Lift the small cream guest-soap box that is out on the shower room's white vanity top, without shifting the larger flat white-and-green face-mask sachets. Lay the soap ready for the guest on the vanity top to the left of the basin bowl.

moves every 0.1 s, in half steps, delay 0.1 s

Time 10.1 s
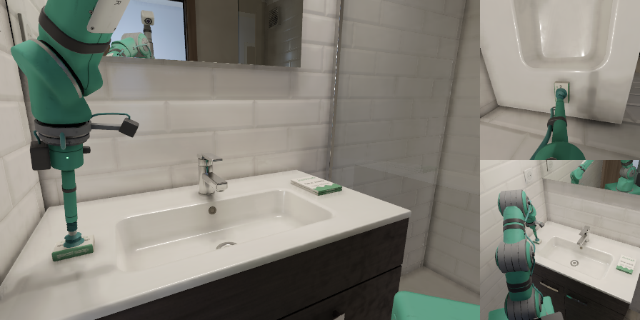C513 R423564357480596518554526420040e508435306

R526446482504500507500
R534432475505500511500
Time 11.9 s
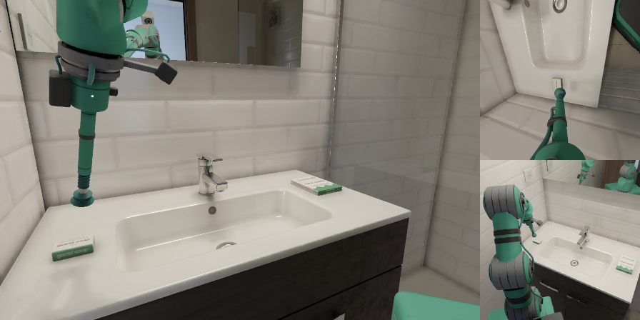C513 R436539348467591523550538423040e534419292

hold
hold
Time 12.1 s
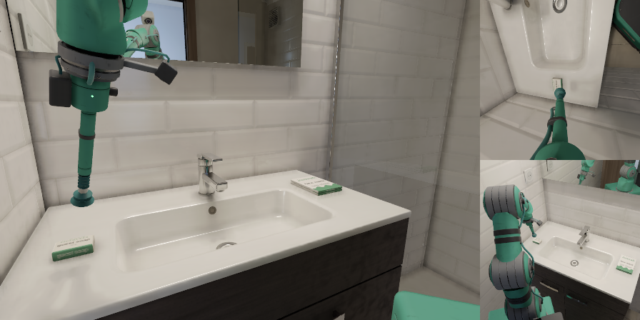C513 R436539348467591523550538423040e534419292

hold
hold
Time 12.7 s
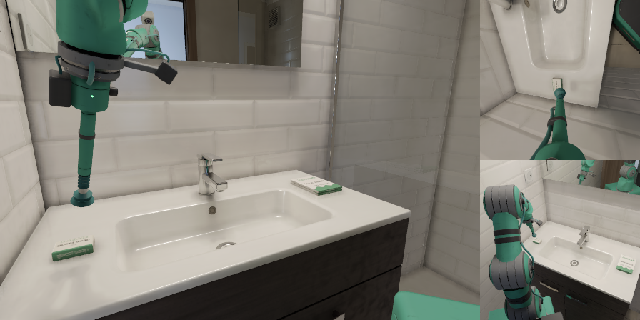C513 R436539348467591523550538423040e534419292

hold
hold
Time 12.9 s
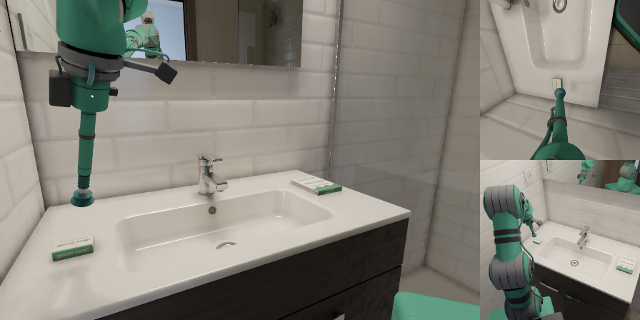C513 R436539348467591523550538423040e534419292

done
